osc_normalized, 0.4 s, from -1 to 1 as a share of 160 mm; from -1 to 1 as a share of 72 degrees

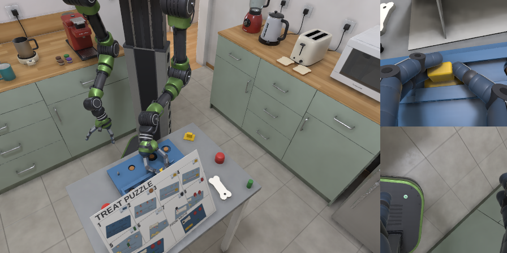R 278 -205 721, 32 -22 -92, 21 -93 29, 126, tips 0 -75 146, 12 74 147, -12 74 147. L 544 242 912, 52 64 -57, 63 -73 -25, 17, tips 0 18 145, 12 -10 144, -12 -23 146. Base. Camera 1149 434 1826, -70 -9 -71, -16 99 4

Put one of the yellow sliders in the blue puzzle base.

[0.002, -0.001, -0.001, 0.000, 0.000, 0.000, -1.00, 0.000, 0.000, 0.000, 0.000, 0.000, 0.000, 0.000, 0.000, 0.000, 0.341, -0.318, -0.002, 0.000, 0.000, 0.000, 0.97, 0.000, 0.009, 0.004, 0.000, 0.000, 0.000, 0.000, 0.009, -0.002, 0.000, 0.000, 0.000]
